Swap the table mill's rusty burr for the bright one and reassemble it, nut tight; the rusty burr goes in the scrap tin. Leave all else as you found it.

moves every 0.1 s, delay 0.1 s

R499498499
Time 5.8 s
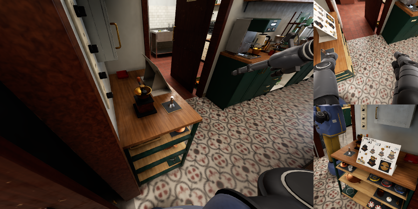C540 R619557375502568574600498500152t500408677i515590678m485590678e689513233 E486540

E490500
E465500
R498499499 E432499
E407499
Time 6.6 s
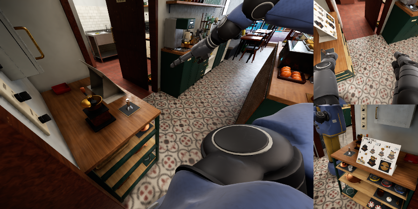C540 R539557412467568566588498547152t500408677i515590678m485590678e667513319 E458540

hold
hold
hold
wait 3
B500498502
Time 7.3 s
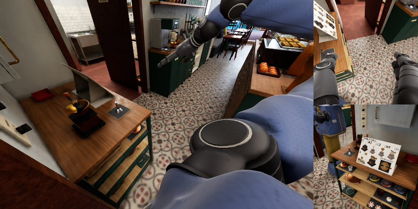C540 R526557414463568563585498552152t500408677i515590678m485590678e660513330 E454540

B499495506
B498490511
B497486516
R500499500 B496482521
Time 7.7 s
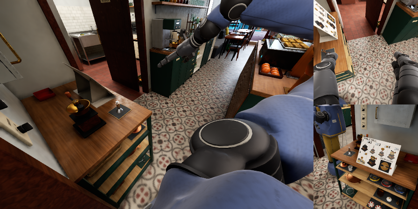C540 R527557414463568563585498552152t500408677i515590678m485590678e661513332 E454540

B495478525
B494474530
B494471534
B494467537
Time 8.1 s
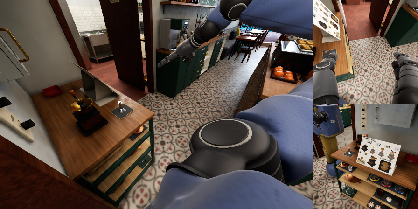C540 R526557414463568563585498552152t500408677i515590678m485590678e660513333 E454540

B493464541
B493461545
B492459547
B492457549
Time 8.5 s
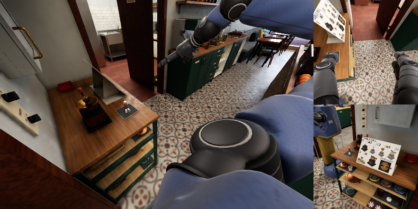C540 R526557414463568563585498552152t500408677i515590678m485590678e660513330 E454540

B492456551
B492454553
B491452554
B491452555
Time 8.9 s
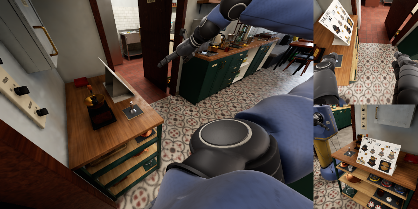C540 R526557414463568563585498552152t500408677i515590678m485590678e660513335 E454540

B491452555
B491452555
B492452555
B492453553
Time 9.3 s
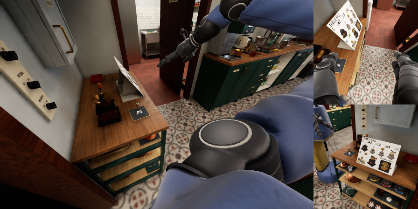C540 R526557414463568563585498552152t500408677i515590678m485590678e660513335 E454540

B491454552
B492456550
B493458548
B493461545
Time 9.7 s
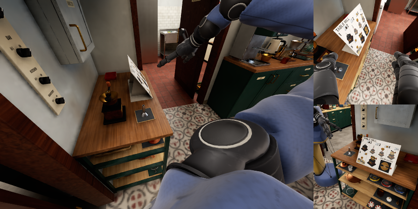C540 R526557414463568563585498552152t500408677i515590678m485590678e660513334 E454540

B493464542
B493466539
B494469536
B494473531
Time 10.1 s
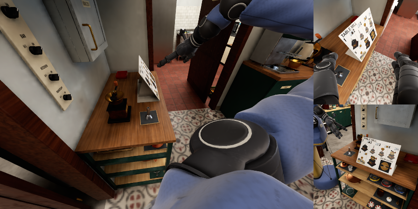C540 R526557414463568563585498552152t500408677i515590678m485590678e660513333 E454540

B495476527
B496480523
B497485518
B498489513
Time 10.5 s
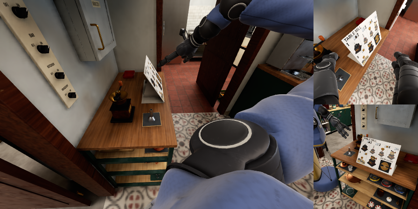C540 R526557414463568563585498552152t500408677i515590678m485590678e660513331 E454540

B498493508
B499496504
B498497504
B494495507
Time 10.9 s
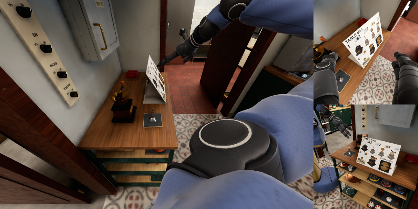C540 R526557414463568563585498552152t500408677i515590678m485590678e660513330 E454540

B489491513
B485486519
B480482524
B476478529
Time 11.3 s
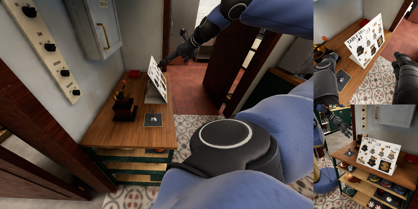C540 R527557414463568563585498552152t500408677i515590678m485590678e661513330 E454540

B472474534
B468470539
B465467544
B462463548
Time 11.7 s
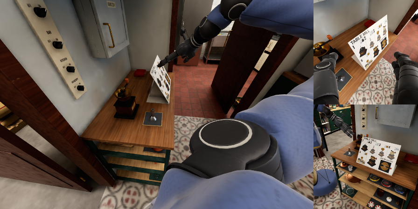C540 R527557414463568563585498552152t500408677i515590678m485590678e662513333 E454540

B459460551
B456458555
B455456558
B453454560
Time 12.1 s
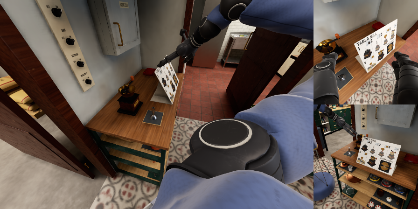C540 R527557414463568563585498552152t500408677i515590678m485590678e661513330 E454540

B451452562
B450451563
B450450564
B450450564
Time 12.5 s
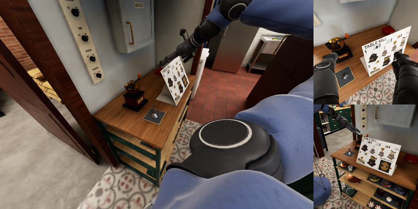C540 R526557414463568563585498552152t500408677i515590678m485590678e661513330 E454540

B449450564
B450451563
B451451563
B453453561
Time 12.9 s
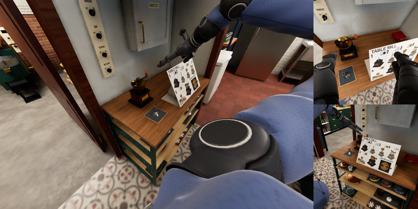C540 R526557414463568563585498552152t500408677i515590678m485590678e661513334 E454540

B454455558
B456457555
B459460552
B462463548
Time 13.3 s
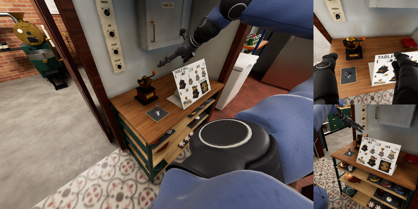C540 R526557414463568563585498552152t500408677i515590678m485590678e660513330 E454540

B464466545
B467469541
B471473536
B476477530
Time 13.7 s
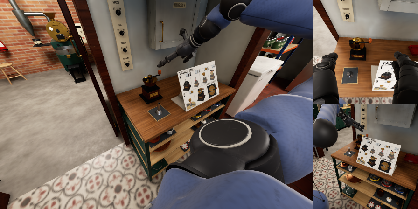C540 R526557414463568563585498552152t500408677i515590678m485590678e660513330 E454540

B480481525
B484485520
B488489515
B493493509
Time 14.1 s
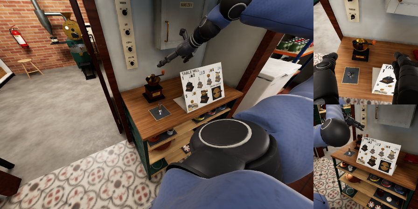C540 R526557414463568563585498552152t500408677i515590678m485590678e660513331 E454540

hold
hold
hold
hold
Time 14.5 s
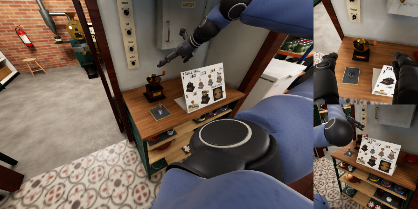C540 R526557414463568563585498552152t500408677i515590678m485590678e660513330 E454540

hold
R497499503496504503500t500505500i500495500m500495500
R492500507491509505500t500512500i500488500m500488500
R488502511487513507500t500511500i500489500m500489500
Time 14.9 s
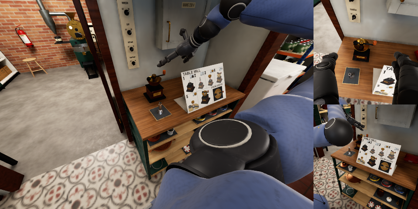C540 R525557415463569562587503549152t500412677i515587679m485587679e658512334 E454540

R486502515485517508500t500510499i500490499m500490499
R486502515484518509500t500507499i500490499m500490499e478501538
R487503513486517508500t500506500i500489500m500489500e480504534
R490503511488516506500t500506500i500488500m500488500
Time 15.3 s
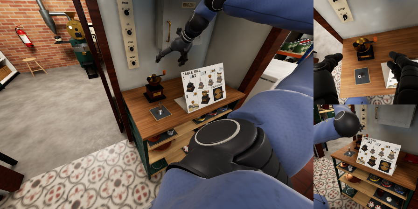C540 R520559421468578553595523523124t500425676i515571678m485571678e648509349 E454540

R490502510488515505500t500507500i500488500m500488500
R489501510488515506500t500508500i500488500m500488500
R490503510489516505500t500508500i500488500m500488500e483476506
R491503511490516504500t500508500i500488500m500488500e481460496
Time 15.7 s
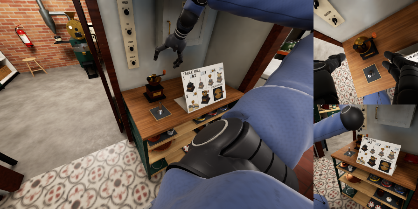C540 R516561426473585546595531499104t500432677i515559678m485559678e641504355 E454540

R491502510490516504500t500509500i500488500m500488500e480463497
R491503511489517505500t500509500i500488500m500488500e477466499
R491505513489519505500t500510500i500488500m500488500e472468502
R490506513488521504500t500510500i500488500m500488500e470474508
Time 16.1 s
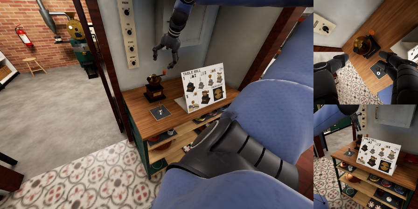C540 R512564432479591536587534465076t500444677i515542678m485542678e626481354 E454540

R489507513488522503500t500511500i500495500m500495500e466476511
R488506515488524503500t500512500i500495500m500495500e459469508
R488506515488525502500t500512500e459476513
R487507515488526501500t500502500e460489522
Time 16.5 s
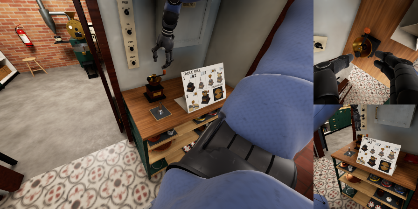C540 R507568438486596525567527431053t500458677i515534678m485534678e608468358 E454540

R487510516487527501500t500510498i500491498m500491498e460497527
R487510517488528500500t500502500i500499500m500499500e458500527
R486509517489529498500t500512498i500493499m500493499e454501528
R486508515490528497500t500501501i500504501m500504501
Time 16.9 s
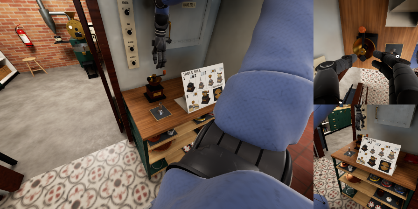C540 R501573445494599510532511406041t500465676i515529677m485529677e589466369 E454540

R489506511492522497500
R493504506495514498500
R498500501498506499500
R500498499
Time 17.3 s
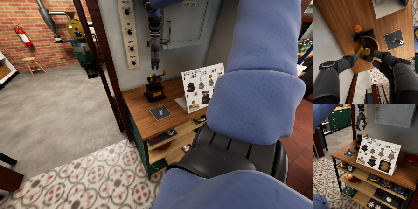C540 R497577450500600500505500400042t500467677i515531678m485531678e579466374 E454540

hold
hold
hold
hold
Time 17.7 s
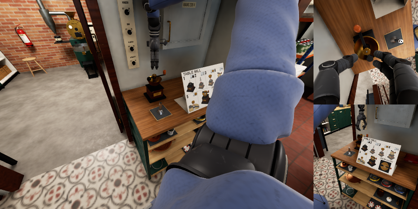C540 R497577450500600500504500400042t500467677i515532678m485532678e578466374 E454540

hold
R501497497
R501496496
R500497497
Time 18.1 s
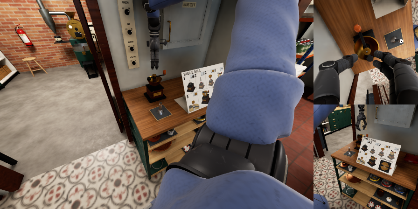C540 R497576450500600500504500400042t500467677i515532678m485532678e579466374 E454540

hold
hold
R500499499
R500504498
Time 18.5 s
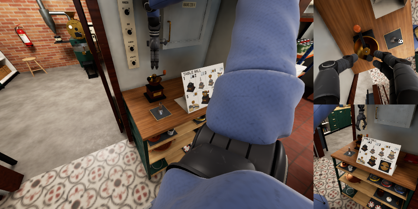C540 R497576450500600500504500400042t500467677i515532678m485532678e579466374 E454540

R499511498
R499519498
R499524498
R499525498
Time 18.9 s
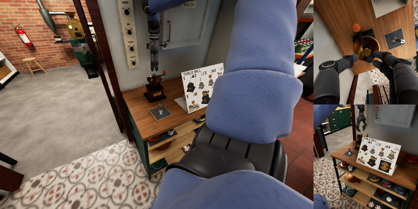C540 R497583450500600500504500400042t500467677i515532678m485532678e579470377 E454540

R499522499
R500517498
R500512498
R500505498
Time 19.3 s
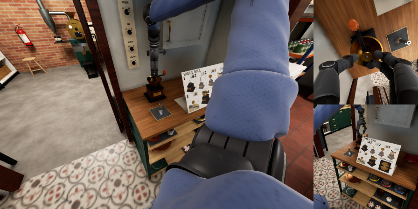C540 R497592449500600500504500400042t500467677i515532678m485532678e579474380 E454540

hold
hold
hold
hold
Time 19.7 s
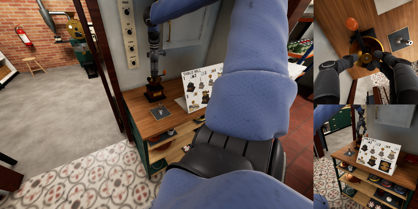C540 R497593449500600500504500400042t500467677i515532678m485532678e580474380 E454540

R500499499t500509500i500492500m500492500
Rt500513500i500488500m500488500
Rt500513500i500488500m500488500
Rt500504499i500497499m500497499
Rt500512495i500492497m500491497
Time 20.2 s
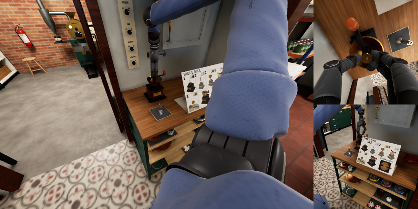C540 R497594450500600500504500400023t500477677i515523678m485523679e580474380 E454540

Rt500522489i500483493m500483493
Rt500528486i500479491m500478491
Ri500479491m500478491
R500497498500499500500t500528486i500478491m500477491
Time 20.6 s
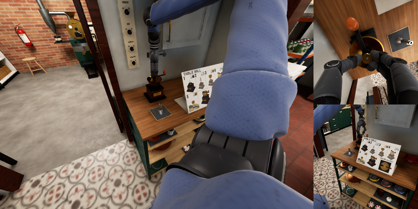C540 R497594449500600500504500400019t500479676i515521677m485521677e580474380 E454540

R500497498501496500500
R500497498501491500500
R500497498500486500500
R500497498500479500500
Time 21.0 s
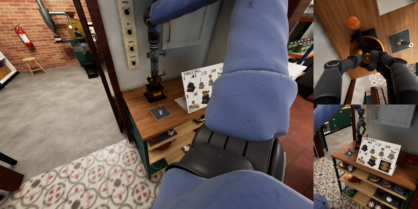C540 R496594449500600500514500401019t500479676i515521677m485521677e579473379 E454540

R500497498501471500500
R500496498501462500500
R500496498501455500500
R500496498501450500500e487489494
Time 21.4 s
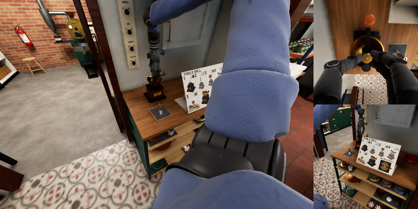C540 R496594449500600500557500418019t500479676i515521677m485520677e575468376 E454540

R500496498501449500500e487489494
R500496498501449500500
R501496498501449500500
R501496499501448500500
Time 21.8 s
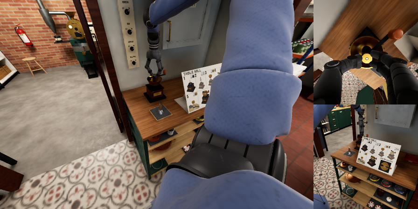C540 R496594449500600499598500481019t500479676i515521677m485520677e569461372 E454540

R501496499501449500500
R501496499501449500500
R501496499501449500500
R501495500501449500500
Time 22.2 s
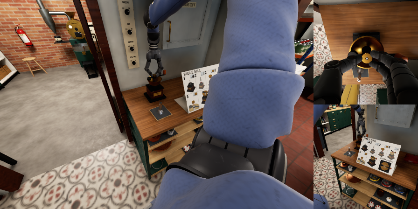C540 R496594448500600499584500554019t500479676i515521677m485520677e561454367 E454540

R501495500501450501500e488493495
R501496500501460501500e496499500
R501496500501479500500e499502503
Re498503503
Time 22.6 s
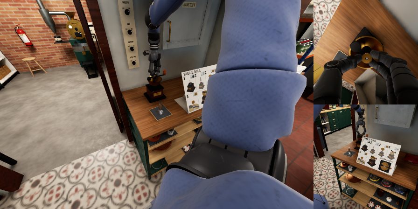C540 R497594448500600500536500593019t500479676i515521677m485520677e558452365 E454540

hold
hold
Rt500516494i500487496m500488496e502505506
R499495500500501500500t500502500i500499500m500499500e507508508
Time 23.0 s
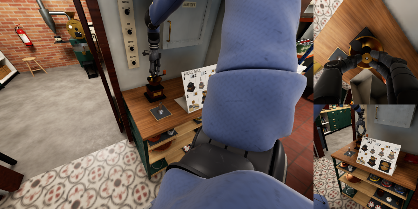C540 R497594448500600500534500594019t500479676i515521677m485520677e558451365 E454540

R499495500500505501500t500499500i500501500m500501500e513512511
R499495500500512501500t500498499i500503499m500502499e520518515
R499496499500524500500t500498499i500504499m500503499e522522518
R499498499500535500500t500495499i500506500m500506500e517521517
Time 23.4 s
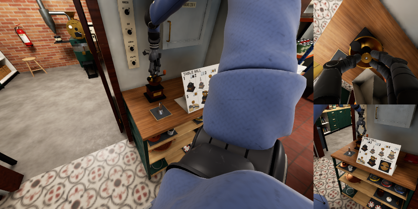C540 R496593448499600500546501589025t500475676i515523677m485523677e567458370 E454540

R499498499500542500500t500494500m500506501
R499497499500546500500i500503501
R499498499499549500500t500498501i500502501
R500499499499550500500
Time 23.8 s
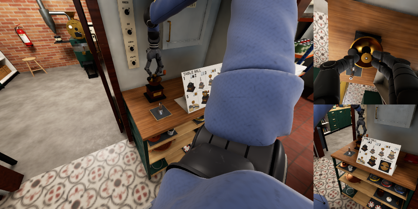C540 R496593449499600500591500542036t500470676i515528678m485529678e573464374 E454540

R500499500499550500500e510520514
R500498500499550500500
R501498499499551499500
R501498499500551499500
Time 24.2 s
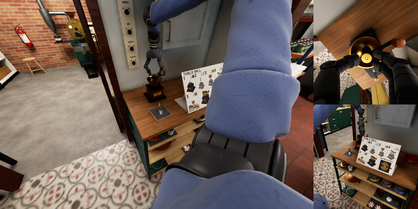C540 R496593449499600500597501477037t500469677i515529678m485529678e577470377 E454540

R500499499500548500500
R500499499500544500500
R501499498499543500500e502510507
R501498498499545500500
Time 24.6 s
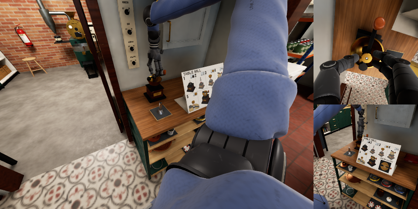C540 R496593449500600500557500418037t500469677i515529678m485529678e581476381 E454540

R501498498500547500500
R501499499500548500500
R501499498499548500500
R501498498499548500500
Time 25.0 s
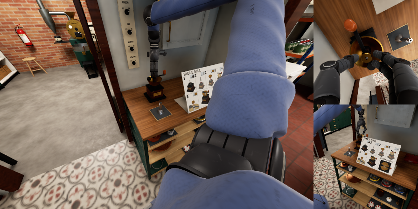C540 R497593449500600500490500401037t500469677i515529678m485529678e584480383 E454540

R501498498499548499500
R500498498500548500500
R500498497500548500500e505516508
R502499497499547500500
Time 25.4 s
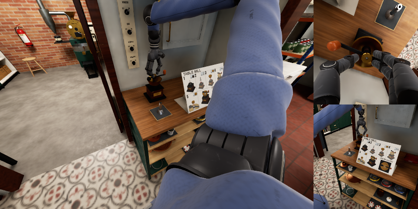C540 R497593449500600500420500440037t500469677i515529678m485529678e587486386 E454540

R501499498499547500500
R500498497499548500500
R499498497500548500500
R499498497500547500500
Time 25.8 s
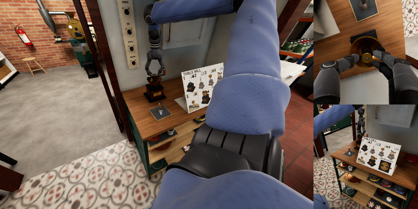C540 R497592449500600500400500508037t500469677i515529678m485529678e589490387 E454540

R500498497499545500500e498504503
R500499498499545500500e496498501
R499498498500546500500
R499498497500547500500
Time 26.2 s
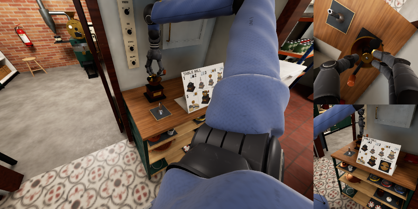C540 R497593448500600500429500570037t500469677i515529678m485529678e588490388 E454540

R500499498500547500500
R499499498499545500500
R499498498499528500500
R499498498500509500500
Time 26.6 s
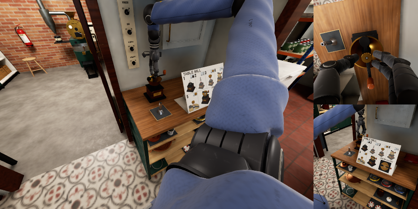C540 R497593448500600500488500599037t500469677i515529678m485529678e589493389 E454540

hold
hold
hold
R500499499t500504500i500496500m500496500
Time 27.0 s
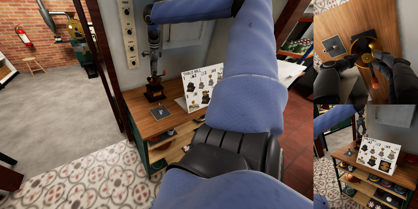C540 R497593448500600500491500600037t500469677i515529678m485529678e589493389 E454540

Rt500512500i500488500m500488500e497498500
R500499499t500502500i500499500m500499500
Rt500505499i500496499m500496499
Rt500508497i500494498m500493498
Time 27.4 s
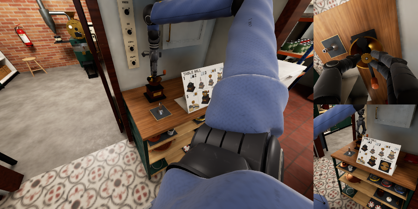C540 R496593448500600500491500600026t500475677i515524678m485524678e588492389 E454540

Rt500514495i500489497m500489497
hold
R500498498500499500500e498498500
R500498498500491500500t500510497i500494498m500493498
